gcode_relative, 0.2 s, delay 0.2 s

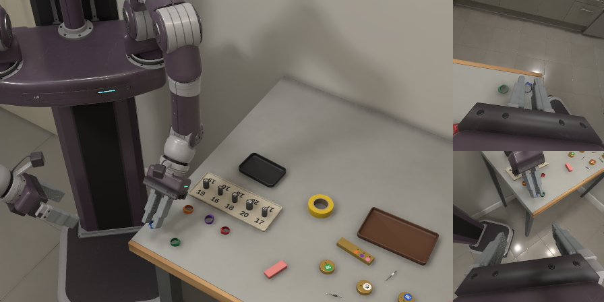R 426 -38 144, -11 67 -73, 92 35 18, 94. L 416 151 58, 50 -44 -75, -66 -75 0, 18. Camera 1432 192 1283, -70 9 -71, 14 99 0

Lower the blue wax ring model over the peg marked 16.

T1 G91 G1 X0.3 Y0.5 Z-0.1
T2 G91 G1 X-24.8 Y41.0 Z0.9 A0.0 B0.1 C4.8 S16.4
